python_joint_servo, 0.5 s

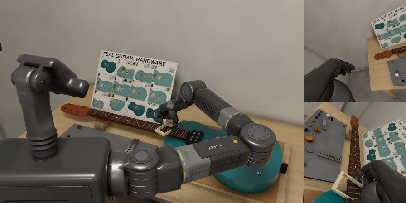R joints 92 75 -80 107 100 -60 -15, 473 -304 110, 0 1 -100, 70 71 1, 26, tips 15 19 124, 15 76 125, 6 45 63, -10 43 56, -22 42 51. L joints 137 51 -67 95 95 -115 46, 389 269 460, 1 -1 -100, -100 0 -1, 96, tips 15 12 123, 21 -106 124, 4 -106 125, -13 -107 122, -28 -104 102. Torso joints 232. Base. Camera -529 -263 817, 86 2 -51, 1 -100 -2
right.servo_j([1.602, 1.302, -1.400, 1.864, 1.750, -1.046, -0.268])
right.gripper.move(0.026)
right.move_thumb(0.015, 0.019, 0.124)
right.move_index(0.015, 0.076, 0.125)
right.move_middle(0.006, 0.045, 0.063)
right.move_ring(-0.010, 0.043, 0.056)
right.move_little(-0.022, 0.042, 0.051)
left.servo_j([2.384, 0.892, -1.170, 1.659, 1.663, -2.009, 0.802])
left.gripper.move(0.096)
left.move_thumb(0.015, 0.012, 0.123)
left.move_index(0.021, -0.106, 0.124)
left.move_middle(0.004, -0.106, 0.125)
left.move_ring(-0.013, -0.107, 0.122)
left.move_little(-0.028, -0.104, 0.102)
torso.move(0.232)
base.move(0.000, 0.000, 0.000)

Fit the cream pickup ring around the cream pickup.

right.servo_j([1.529, 1.409, -1.315, 1.529, 2.094, -1.343, -1.036])
right.gripper.move(0.012)
right.move_thumb(0.017, 0.041, 0.119)
right.move_index(0.017, 0.055, 0.121)
right.move_ring(-0.011, 0.043, 0.056)
